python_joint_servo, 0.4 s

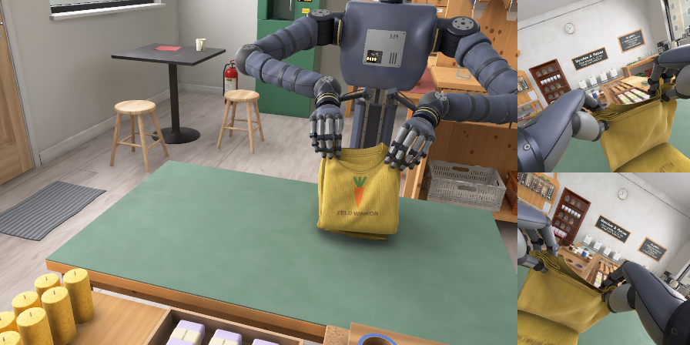R joints 74 33 -87 97 5 -53 92, 689 -61 208, 54 22 -81, 83 2 56, 0, tips 8 48 120, 19 56 126, 2 62 128, -13 50 122, -28 51 109. L joints 58 34 -68 97 4 -45 84, 685 64 207, 52 -36 -77, -83 -2 -55, 0, tips 13 -43 123, 22 -56 126, 5 -59 127, -12 -49 122, -28 -49 109. Torso joints 696. Base. Camera 1622 26 583, -87 -25 -43, -30 95 3
right.servo_j([1.284, 0.580, -1.524, 1.691, 0.088, -0.925, 1.608])
right.gripper.move(0.000)
right.move_thumb(0.008, 0.048, 0.120)
right.move_index(0.019, 0.056, 0.126)
right.move_middle(0.002, 0.062, 0.128)
right.move_ring(-0.013, 0.050, 0.122)
right.move_little(-0.028, 0.051, 0.109)
left.servo_j([1.019, 0.599, -1.193, 1.701, 0.078, -0.791, 1.458])
left.gripper.move(0.000)
left.move_thumb(0.013, -0.043, 0.123)
left.move_index(0.022, -0.056, 0.126)
left.move_middle(0.005, -0.059, 0.127)
left.move_ring(-0.012, -0.049, 0.122)
left.move_little(-0.028, -0.049, 0.109)
torso.move(0.696)
base.move(0.000, 0.000, 0.000)

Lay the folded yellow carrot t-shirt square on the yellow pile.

right.servo_j([1.206, 0.616, -1.534, 1.795, -0.074, -0.988, 1.687])
right.move_thumb(0.019, 0.073, 0.107)
right.move_index(0.020, 0.035, 0.117)
right.move_middle(0.004, 0.046, 0.120)
right.move_ring(-0.012, 0.051, 0.122)
left.servo_j([0.905, 0.629, -1.170, 1.802, -0.103, -0.812, 1.532])
left.move_thumb(0.020, -0.073, 0.106)
left.move_index(0.019, -0.034, 0.116)
left.move_middle(0.005, -0.044, 0.120)
left.move_ring(-0.013, -0.048, 0.121)
